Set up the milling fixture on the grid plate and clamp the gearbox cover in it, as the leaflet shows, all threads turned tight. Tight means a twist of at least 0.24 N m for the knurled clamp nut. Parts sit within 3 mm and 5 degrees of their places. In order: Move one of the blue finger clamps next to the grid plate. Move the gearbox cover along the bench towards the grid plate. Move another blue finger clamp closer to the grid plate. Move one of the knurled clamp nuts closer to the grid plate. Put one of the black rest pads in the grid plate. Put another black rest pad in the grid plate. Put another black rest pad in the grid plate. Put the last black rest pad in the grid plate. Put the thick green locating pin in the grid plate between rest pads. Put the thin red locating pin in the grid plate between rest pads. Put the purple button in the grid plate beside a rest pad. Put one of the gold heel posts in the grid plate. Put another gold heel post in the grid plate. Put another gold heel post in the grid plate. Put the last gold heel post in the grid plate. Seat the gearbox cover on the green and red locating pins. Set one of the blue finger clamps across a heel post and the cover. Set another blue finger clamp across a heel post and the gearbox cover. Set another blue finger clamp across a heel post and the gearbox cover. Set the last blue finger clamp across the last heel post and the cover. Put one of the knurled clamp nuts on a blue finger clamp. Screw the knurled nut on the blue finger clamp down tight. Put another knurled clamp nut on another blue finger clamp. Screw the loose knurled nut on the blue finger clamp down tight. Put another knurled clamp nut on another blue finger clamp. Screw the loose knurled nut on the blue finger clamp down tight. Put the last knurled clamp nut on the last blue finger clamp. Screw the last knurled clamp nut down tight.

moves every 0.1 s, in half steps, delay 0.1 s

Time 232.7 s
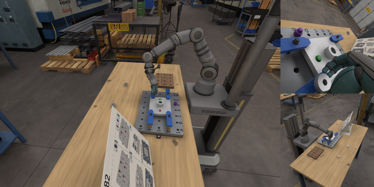C538 R520635432500600500521500402040t513513605i520566605m506566605e582557469

R534500478
R536500468t501504500
R526500452t502507500
R501500445t501510500
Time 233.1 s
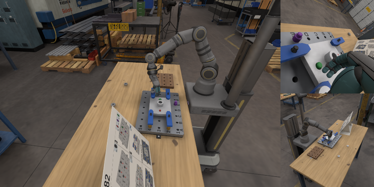C538 R524635429500600500520500402048t514505605i520566605m506566605e584556468

R477500451t498512499
R457500474t495511499
R449502500t494506499
R459502529t495502499
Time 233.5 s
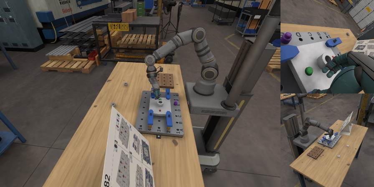C538 R520635421500600500521500402035t513518604i520566605m506566605e580558466

R474500548t498497500
R500500554t500494501
R522500551t502491502
R542500529t504491501
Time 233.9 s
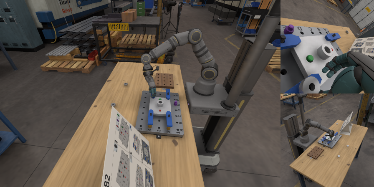C538 R517635428500600500521500402035t508518604i520566605m506566605e579559468

R552500504t508494501
R545500472t510498501
R531500453t509503501
R504500445t505508500
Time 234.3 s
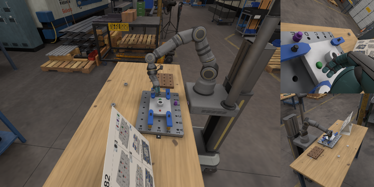C538 R524636428500600500521500402050t514503605i520566605m506566605e584556468

R480500451t501511500
R459500472t497511499
R449500497t495508499
R456502529t493503500
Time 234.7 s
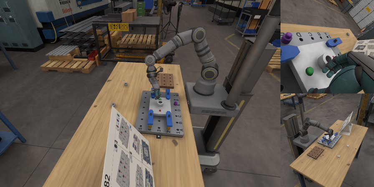C538 R521635421500600500521500402037t521516604i520566605m506566605e582557466

R472502550t492499500
R497502556t492494501
R521504553t495489501
R542502532t500487502
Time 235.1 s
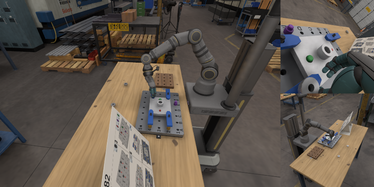C538 R517636427500600500521500402030t508523603i520566605m506566605e579559468

R552502507t506488502
R547500474t510494501
R532500452t511501501
R504500445t509507501
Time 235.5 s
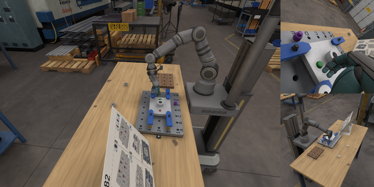C538 R524636429500600500521500402052t510501604i520566605m506566605e584556468

R481500450t504512500
R459500470t498514500
R449500497t495511500
R455502528t493506500
